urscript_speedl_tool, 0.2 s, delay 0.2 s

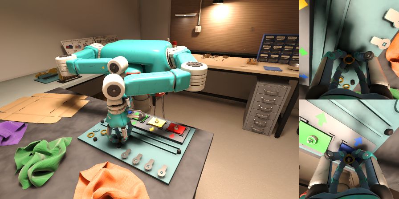R -134 375 634, 1 100 0, -71 0 70, 22, tips 0 -17 123, 17 0 123, 0 18 123, -19 0 123. L -119 395 452, 0 100 0, 57 0 -82, 21, tips 0 17 122, 17 0 123, 0 -18 123, -17 0 123. Base. Camera 1221, -1 46 89, 100 3 0

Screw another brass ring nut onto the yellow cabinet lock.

speedl(in_tool([0.000, 0.000, 0.000, 0.00, 0.00, 0.00]), a=5) # right
rq_move(241) # right
set_thumb([0.000, 0.000, 0.000]) # right
set_index([0.000, 0.000, 0.000]) # right
set_middle([0.000, 0.000, 0.000]) # right
set_ring([0.000, 0.000, 0.000]) # right
speedl(in_tool([0.025, -0.001, -0.107, 0.00, 0.00, -0.02]), a=5) # left
rq_move(241) # left
set_thumb([0.000, 0.000, 0.000]) # left
set_index([0.000, 0.000, 0.000]) # left
set_middle([0.000, 0.000, 0.000]) # left
set_ring([0.000, 0.000, 0.000]) # left
set_base([0.000, 0.000, 0.00])
